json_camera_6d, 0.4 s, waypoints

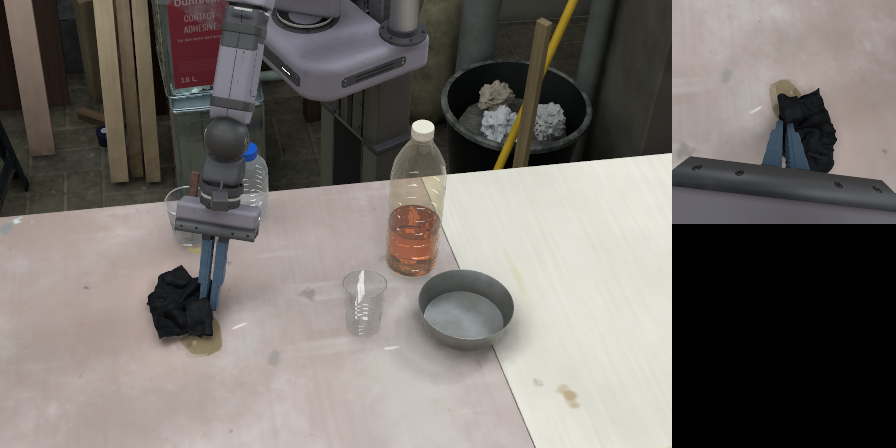R -208 126 1832, -14 95 28, -99 -15 5, 6. Camera 2216, 2 -73 -68
{"arm": {"position": [-0.208, 0.126, 1.832], "rotation": [-0.087, 0.268, -0.960, -0.987, -0.154, 0.046], "gripper": 0.006}}

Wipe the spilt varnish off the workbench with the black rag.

{"arm": {"position": [-0.214, 0.188, 1.769], "rotation": [-0.090, 0.281, -0.955, -0.987, -0.153, 0.048], "gripper": 0.007}}
